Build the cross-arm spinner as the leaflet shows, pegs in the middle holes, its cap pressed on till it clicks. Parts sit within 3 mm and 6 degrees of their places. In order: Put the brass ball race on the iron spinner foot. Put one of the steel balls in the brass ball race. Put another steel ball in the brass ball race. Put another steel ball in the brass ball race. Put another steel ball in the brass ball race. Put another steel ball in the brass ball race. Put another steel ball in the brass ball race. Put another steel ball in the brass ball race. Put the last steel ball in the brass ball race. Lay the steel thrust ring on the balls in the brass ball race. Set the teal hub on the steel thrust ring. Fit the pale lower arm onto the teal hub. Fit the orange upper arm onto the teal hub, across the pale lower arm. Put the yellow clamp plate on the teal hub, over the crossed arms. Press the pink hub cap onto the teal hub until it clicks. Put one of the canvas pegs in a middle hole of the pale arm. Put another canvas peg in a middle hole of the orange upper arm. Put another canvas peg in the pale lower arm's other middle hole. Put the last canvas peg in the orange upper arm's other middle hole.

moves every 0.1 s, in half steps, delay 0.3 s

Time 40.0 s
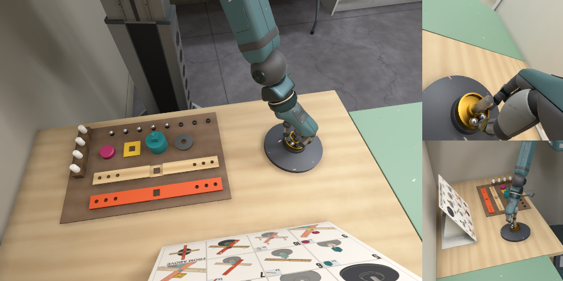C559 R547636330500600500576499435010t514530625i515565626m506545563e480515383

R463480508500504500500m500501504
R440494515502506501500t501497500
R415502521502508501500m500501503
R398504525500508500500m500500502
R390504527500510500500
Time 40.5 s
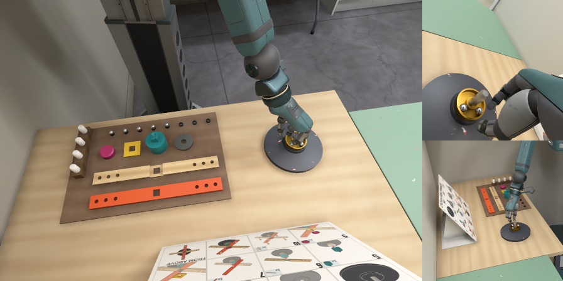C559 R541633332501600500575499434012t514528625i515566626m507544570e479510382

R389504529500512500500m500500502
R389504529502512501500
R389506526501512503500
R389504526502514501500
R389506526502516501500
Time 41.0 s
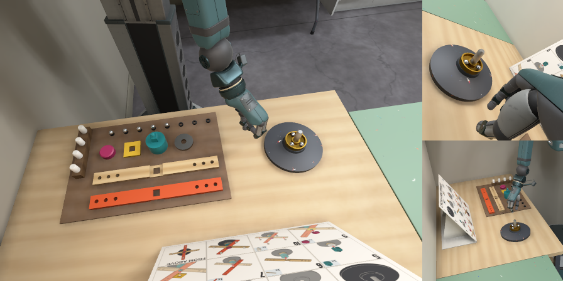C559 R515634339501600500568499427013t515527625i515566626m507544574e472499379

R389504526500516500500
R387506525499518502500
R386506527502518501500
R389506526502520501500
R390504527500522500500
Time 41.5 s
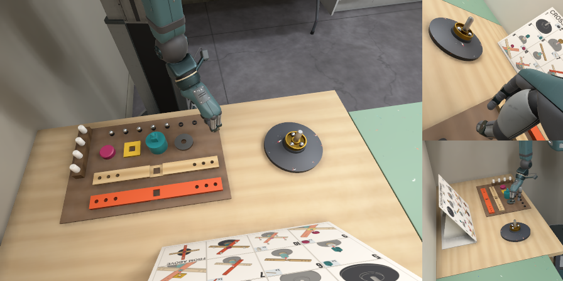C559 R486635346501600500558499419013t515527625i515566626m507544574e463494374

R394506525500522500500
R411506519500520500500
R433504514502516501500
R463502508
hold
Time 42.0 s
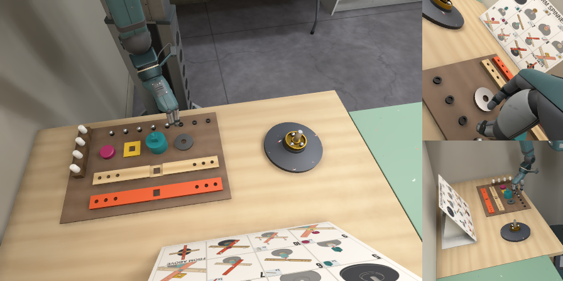C559 R459636353501600500541499409013t515527625i515566626m507544574e451496366

hold
hold
R498500499
hold
R498500499500500500500
hold
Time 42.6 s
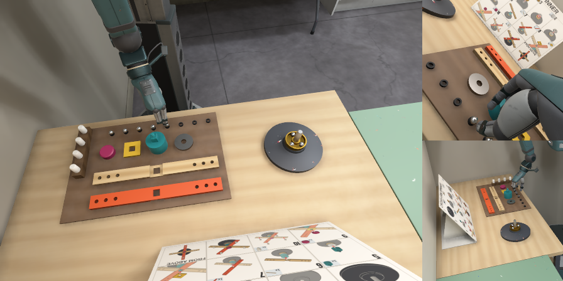C559 R452636355500600500536500407013t515527625i515566626m507544574e445497363

R498500499
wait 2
R503524502500498500500
R507544504
R507546504500498500500
R503534502
hold
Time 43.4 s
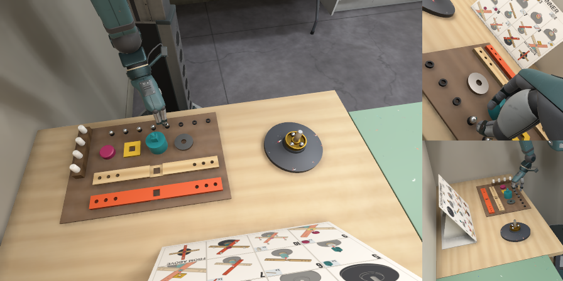C559 R452638355500600500537500407013t515527625i515566626m507544574e445499362

R500504500
hold
Rt500506500i501494500
hold
Ri501493500
Rt499505500i500493500
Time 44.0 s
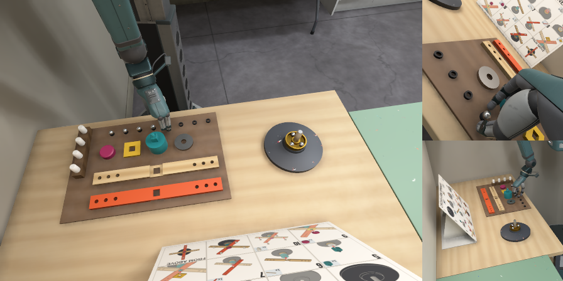C559 R453645355500600500537500407013t515527625i515566626m507544574e447507360

Rt499505500i500494500
Rt500503500i500499499
Rt501504499i501494498
Rt501507497i502490496m500499497
Rt501510496i502487496m500500497
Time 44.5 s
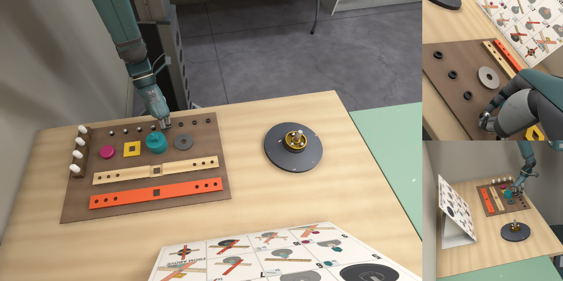C559 R453645355500600500537500407003t515533625i515559627m507544574e447507360

Rm500500497
R501494498t501511496m500500497
R504484498500498500500t501511497m500500497
R517478494498494499500m500500497
R539482489498490499500
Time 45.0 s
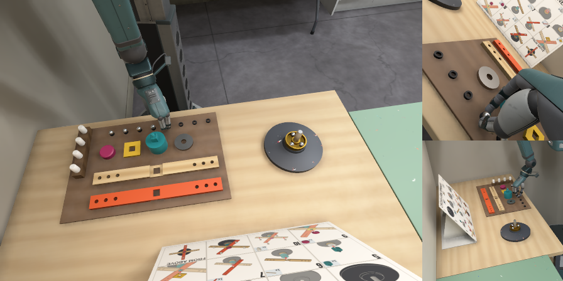C559 R453645355500600500537500407002t515534624i516558626m507544571e447507360

R563486480500486500500m500500497
R586486473500482500500
R600484469500480500500
R606484468500480500500m500500497
R608484467500482500500
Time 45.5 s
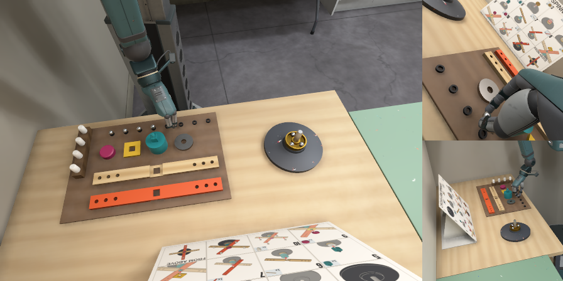C559 R461641352500600500543500410002t515534624i516557626m507544568e451502364

R610482468500482500500
R608482467500484500500m500501498
R607482469500486500500
R607482469501486498500
R607484469499488497500
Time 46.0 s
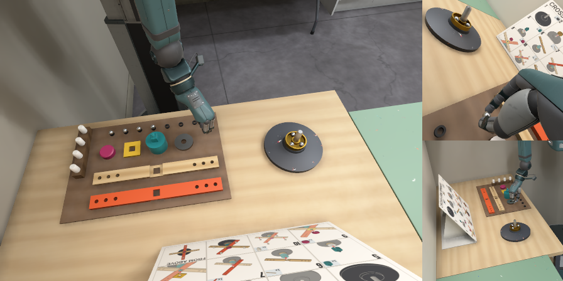C559 R488637344500600500559500419002t515534624i516557626m507544564e463497372

R607484469498488499500
R608482467500488500500
R606482468500490500500
R603484469499492497500
R591488473499492497500
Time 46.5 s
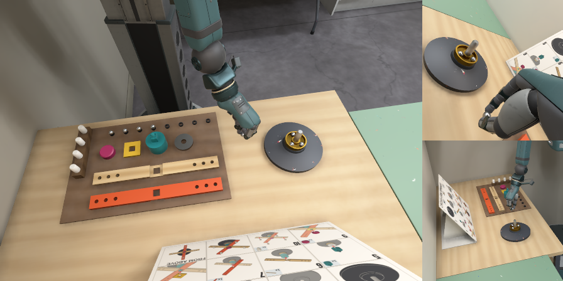C559 R515633335500600500568500427003t515534624i516557626m507545562e471499378

R572496480
R547500488500496500500
R519500495
hold
R499500502499500497500
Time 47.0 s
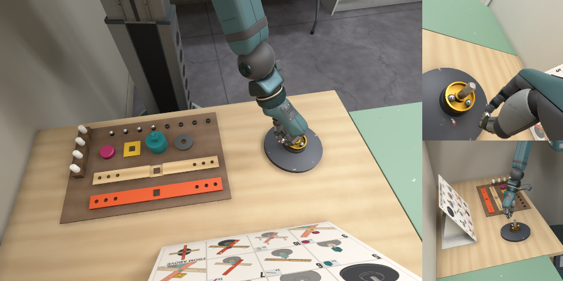C559 R540630328500600500573500432003t515534624i516557626m507545562e477508381

R500500500
hold
R508504502500498500500
R523510504500496500500
R533516508500496500500
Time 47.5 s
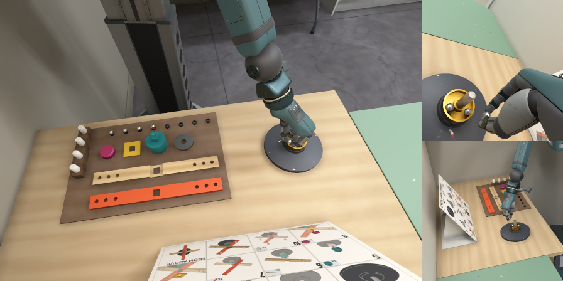C559 R543630327500600500574500432003t515534624i516557626m507545562e478509381

R535518507500496500500
R525520506500496500500
R512518503
R503514502
hold
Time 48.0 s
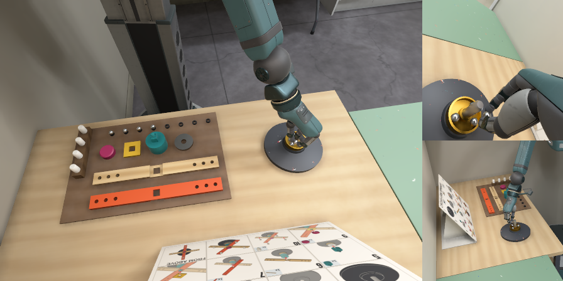C559 R548633328500600500576500435003t515534624i516557626m507545562e480515382

hold
R499502502
hold
Rt501506498i501494498
Rt501500500i500499500
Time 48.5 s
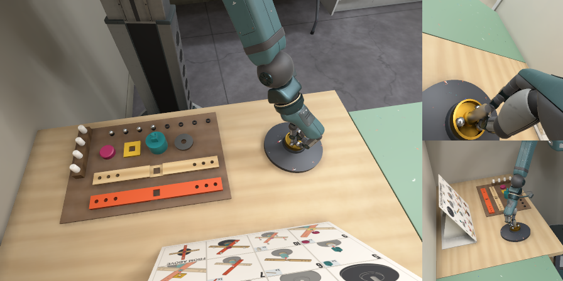C559 R550636328500600500576500435003t515534624i516557626m507545562e480518383

Rt500498500i500502500
Rt500496500i500504500
Rt500495500i499507500m500500502
Ri499506500m500497504
Rt500497500i499503500m500499505
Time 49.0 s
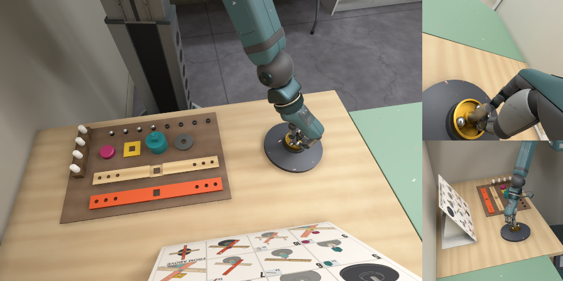C559 R550636329500600500576500435005t515532625i516558626m507545562e480518383

Rt500498500m499499508
R497492501
R492480502500502500500t500501500
R476476504501506498500t499500500i500502500m500500502
R454486510502510497500t500501500m500500502
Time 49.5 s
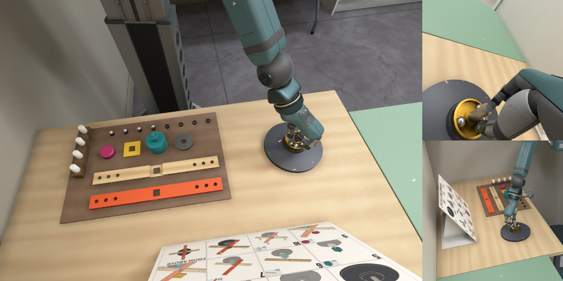C559 R550636329500600500576500435012t515527624i515565626m507543568e481518383

R431498514505514496500t500499500m500500502
R410502518505518496500
R398502523505520496500
R392500524506522494500
R392502524506522494500
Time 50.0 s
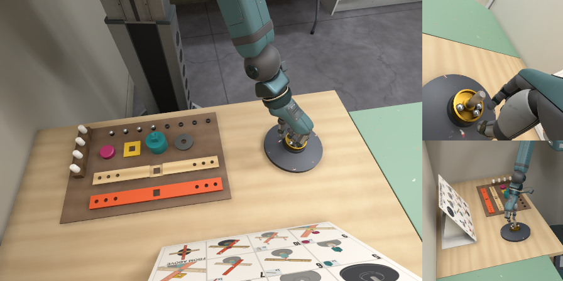C559 R541633331502600502572499430013t515527624i515567626m506543573e478509382

R392502521506524494500t500501500
R392502521506524494500
R391502523506526494500
R391502523506526494500
R391504523504526493500
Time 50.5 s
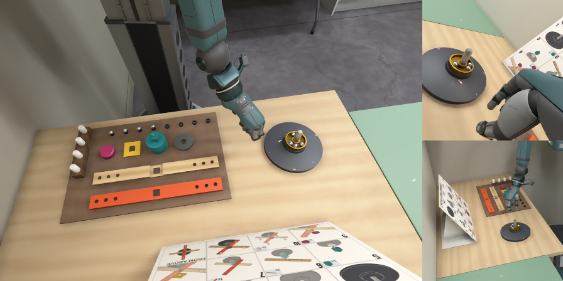C559 R514633337509599505557499418014t515526624i515567626m506543574e470498378

R392504521504528493500
R391504523504530493500
R391502523502530492500
R390502525501532494500
R389504522501534494500
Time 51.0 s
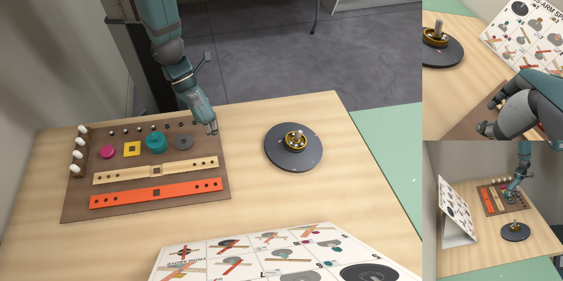C559 R487634343517598506535500406013t515527624i515567626m506543574e460495372

R391504523501534494500
R392508524501534494500
R395512523500534496500
R407514519499530497500
R427514517500522500500
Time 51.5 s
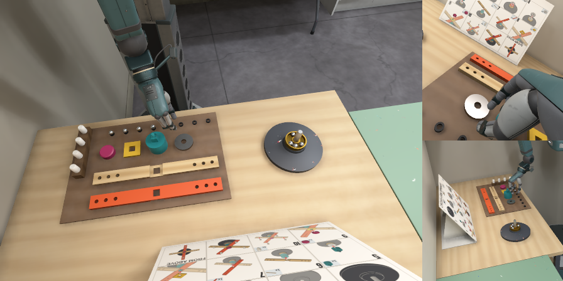C559 R459634349525597501507500400013t515527624i515567626m506543574e446497363

R452510511500514500500
hold
R493502500
hold
hold
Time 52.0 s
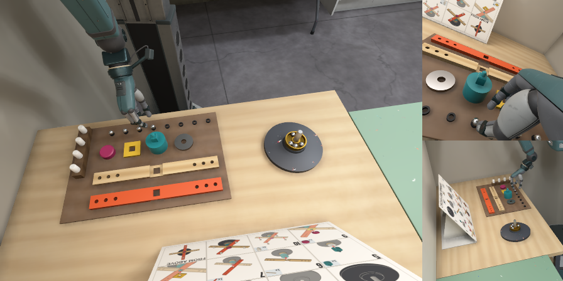C559 R439637354528596495483500401013t515527624i515567626m506543574e431504357

R511510497500496500500
R521522496500492500500
R520532498
R511534497
R503528499
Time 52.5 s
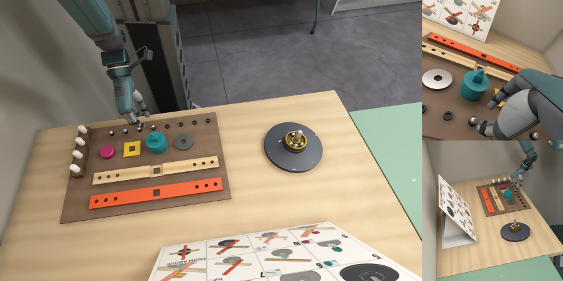C559 R439638354527596495484500401013t515527624i515567626m506543574e431505356

R500518500
R500508500
hold
hold
Rt500505500i500493500
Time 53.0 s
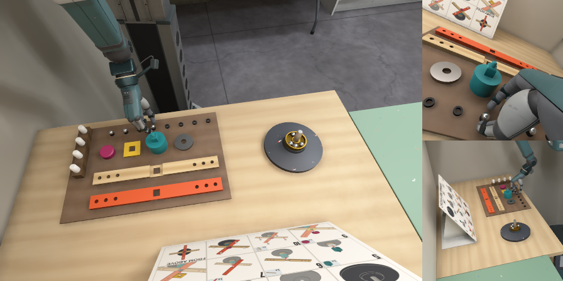C559 R441645353528596496486500401013t515527624i515567626m506543574e434512355

hold
Rt500505500i501492500
Rt500505500i501492500
Rt500505500i501493500
Rt500501500i500496499
Rt500505498i501493497m500500499
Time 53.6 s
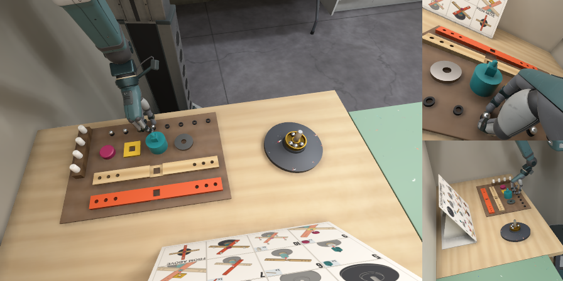C559 R441645353528596496486500401005t515531625i515560626m506543574e434513355

Rt501509497i502489496m500500497
Rt501512496i502489495
R500486500i502489496m500500497
R504472500500498500500m500500497
R522466495501490503500t501510497m500500497
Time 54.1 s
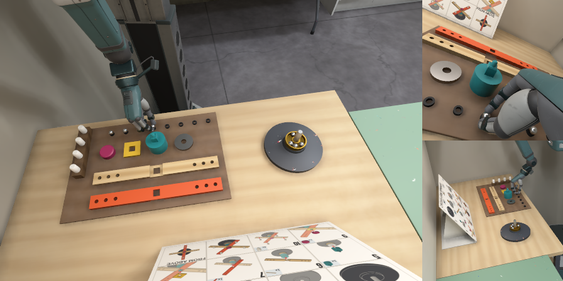C559 R441645353528596496486500401003t515532625i516557626m506543573e434513355

R542470488500482504500m500500497
R571474479499474506500
R593478474500466507500t501511497m500500497
R608480472499462509500
R613480472499462509500
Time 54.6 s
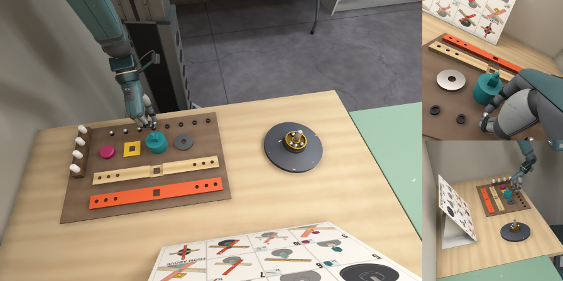C559 R446639352526597498493500400002t515533624i516557626m506544568e437505358

R614480473499464509500m500500497
R615480471498464508500
R617480472498466508500
R616480474498468508500t502511497m500501499
R614480473496470507500
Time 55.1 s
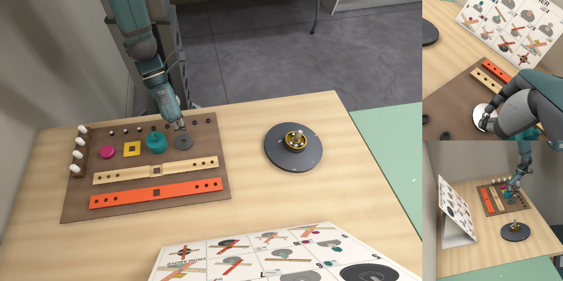C559 R471635345518598504525500403002t515533624i516557626m506544565e453495367

R614480473495470509500
R613480475495470509500
R613480475493472508500
R613484475494474506500
R613488475494476506500
